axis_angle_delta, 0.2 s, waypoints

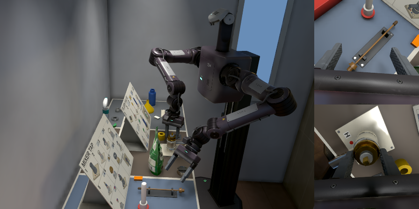R 347 100 104, 0 0 -100, 76 -65 0, 49. L 445 416 108, 66 26 -70, 37 -93 0, 90. Base. Camera 814 1282 860, -27 -87 -41, -96 28 4

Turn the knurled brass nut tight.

right position: -0.1 0.1 0.1; rotation: -0.08 0.31 0.95 0.2; gripper: 5.3
left position: 0.0 0.0 0.0
base: 0.0 0.0 0.0
